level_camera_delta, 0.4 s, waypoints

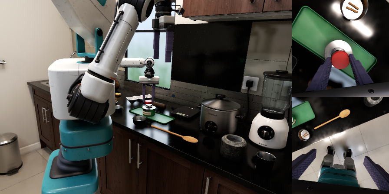R 71 79 865, 0 100 0, 30 0 -95, 128. L 26 404 1265, -1 100 0, -100 -1 -5, 47. Base. Camera 511, 1 29 96, 100 -2 0

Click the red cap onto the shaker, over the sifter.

R500500500 L505505496500501499490 B500500500
